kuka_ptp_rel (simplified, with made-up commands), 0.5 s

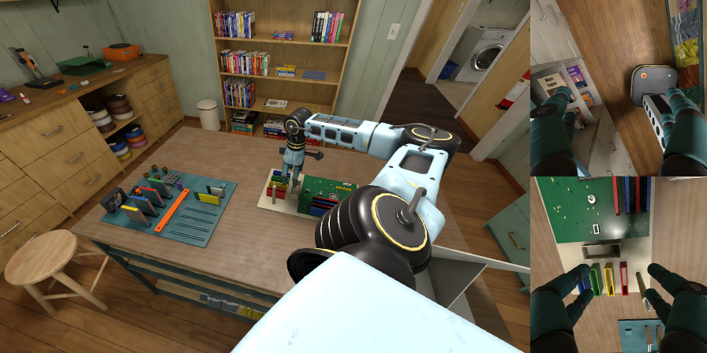R joints 109 106 -118 100 -100 81 71, 325 -567 147, 0 -5 -100, -26 96 -5, 69, tips 19 -42 131, 19 43 131, -19 43 131, -19 -42 131. L joints 99 104 -96 139 -90 93 -55, 300 357 232, 0 0 -100, 0 -100 0, 112, tips 19 66 131, 19 -66 131, -19 -66 131, -19 66 131. Torso joints 756. Base. Head -55 44. Camera 98 -68 660, 41 -59 -70, -82 -57 0

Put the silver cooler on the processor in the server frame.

R: PTP_REL {A1 -11.85, A2 -28.63, A3 -2.19, A4 -22.62, A5 15.16, A6 -12.24, A7 4.46}
R: GRIP(68.2)
L: PTP_REL {A1 0.10, A2 0.11, A3 0.15, A4 0.14, A5 0.14, A6 0.17, A7 0.04}
